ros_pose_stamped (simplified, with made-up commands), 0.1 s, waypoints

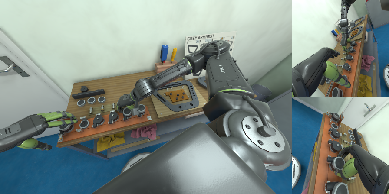R 380 -83 61, -1 1 -100, 66 75 0, 41, tips 15 18 124, 25 73 125, 6 75 124, -10 43 55, -22 42 50. L 333 171 197, 10 -29 -95, -33 89 -31, 96, tips 15 12 123, 21 -106 124, 4 -106 125, -13 -107 122, -28 -104 102. Base. Head -30 52. Camera 84 -37 554, 53 -31 -79, -50 -87 0
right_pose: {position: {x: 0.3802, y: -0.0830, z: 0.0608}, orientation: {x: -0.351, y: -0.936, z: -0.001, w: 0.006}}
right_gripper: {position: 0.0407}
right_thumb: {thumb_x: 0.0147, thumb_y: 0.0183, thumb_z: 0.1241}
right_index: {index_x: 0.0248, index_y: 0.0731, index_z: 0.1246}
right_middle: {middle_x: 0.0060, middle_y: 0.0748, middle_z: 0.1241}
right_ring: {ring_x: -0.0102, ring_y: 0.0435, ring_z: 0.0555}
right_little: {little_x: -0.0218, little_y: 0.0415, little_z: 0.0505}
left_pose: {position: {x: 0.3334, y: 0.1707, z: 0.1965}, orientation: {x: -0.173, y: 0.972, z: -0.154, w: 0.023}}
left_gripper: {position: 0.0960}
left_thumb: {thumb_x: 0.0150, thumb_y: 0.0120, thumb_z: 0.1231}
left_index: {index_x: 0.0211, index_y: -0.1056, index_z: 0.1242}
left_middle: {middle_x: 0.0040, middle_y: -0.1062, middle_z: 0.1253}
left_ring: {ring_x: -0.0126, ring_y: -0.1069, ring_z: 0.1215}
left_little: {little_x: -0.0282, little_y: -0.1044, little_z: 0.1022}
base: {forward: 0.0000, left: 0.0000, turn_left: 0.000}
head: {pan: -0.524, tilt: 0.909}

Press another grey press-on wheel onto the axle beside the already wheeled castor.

right_pose: {position: {x: 0.3793, y: -0.0838, z: 0.0613}, orientation: {x: -0.354, y: -0.935, z: 0.005, w: 0.011}}
right_gripper: {position: 0.0277}
right_thumb: {thumb_x: 0.0153, thumb_y: 0.0237, thumb_z: 0.1231}
right_index: {index_x: 0.0242, index_y: 0.0708, index_z: 0.1241}
right_middle: {middle_x: 0.0061, middle_y: 0.0725, middle_z: 0.1238}
right_ring: {ring_x: -0.0105, ring_y: 0.0430, ring_z: 0.0556}
right_little: {little_x: -0.0210, little_y: 0.0402, little_z: 0.0518}
left_pose: {position: {x: 0.3351, y: 0.1710, z: 0.1962}, orientation: {x: -0.180, y: 0.971, z: -0.153, w: 0.023}}
base: {forward: 0.0000, left: 0.0004, turn_left: 0.000}
head: {pan: -0.513, tilt: 0.903}
